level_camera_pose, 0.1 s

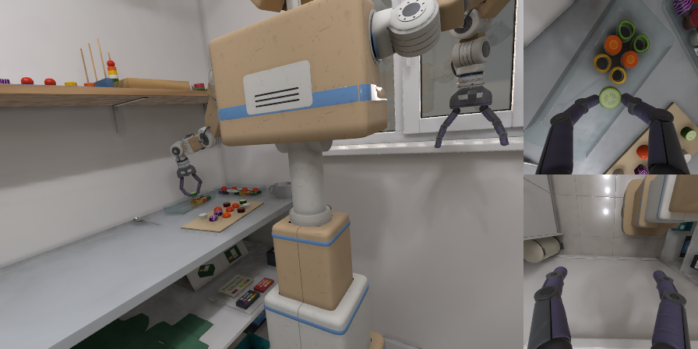R 568 119 776, 0 100 0, -81 0 58, 126, tips 0 -74 146, 0 74 147. L -387 306 1374, 10 98 19, 95 -15 28, 30, tips 0 23 147, 0 -24 147. Base. Camera 381, -2 18 98, 99 12 0
R642530444500600500419500558126t500500500i500500500 L403576594510598519595485528030t500500500i500500500 B500500500

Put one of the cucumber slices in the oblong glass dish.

L403578593510598519595485528015t500495499i500507498
